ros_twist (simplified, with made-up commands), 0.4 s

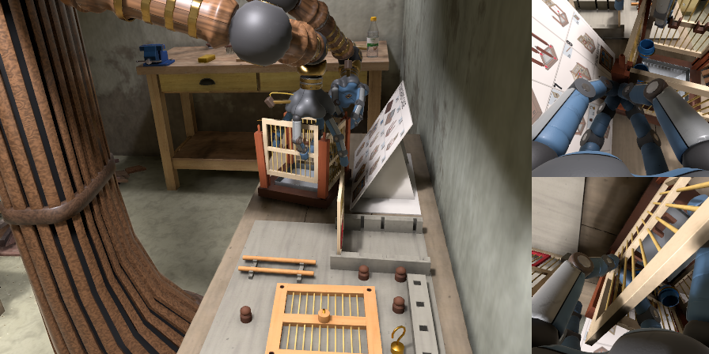R 585 61 166, -6 -8 -100, 59 80 -10, 2, tips 0 -15 180, 116 0 177, 0 6 176, -115 0 177. L 706 237 183, -11 -84 -53, -75 -28 60, 0, tips 0 6 175, 10 -2 177, 0 -9 178, -11 -1 179. Camera 583 -1123 673, -9 89 -44, 100 7 -7

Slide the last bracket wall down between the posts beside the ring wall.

right_twist: {linear: {x: 0.005, y: 0.012, z: 0.000}, angular: {x: 0.00, y: 0.00, z: 0.00}}
right_gripper: {position: 0.000}
right_thumb: {thumb_x: -0.003, thumb_y: -0.005, thumb_z: 0.004}
right_index: {index_x: 0.000, index_y: 0.000, index_z: 0.000}
right_middle: {middle_x: 0.005, middle_y: -0.021, middle_z: -0.018}
right_ring: {ring_x: 0.000, ring_y: 0.000, ring_z: 0.000}
left_twist: {linear: {x: 0.000, y: 0.000, z: 0.000}, angular: {x: 0.00, y: 0.00, z: 0.00}}
left_gripper: {position: 0.000}
left_thumb: {thumb_x: 0.000, thumb_y: 0.000, thumb_z: 0.000}
left_index: {index_x: 0.000, index_y: 0.000, index_z: 0.000}
left_middle: {middle_x: 0.000, middle_y: 0.000, middle_z: 0.000}
left_ring: {ring_x: 0.000, ring_y: 0.000, ring_z: 0.000}
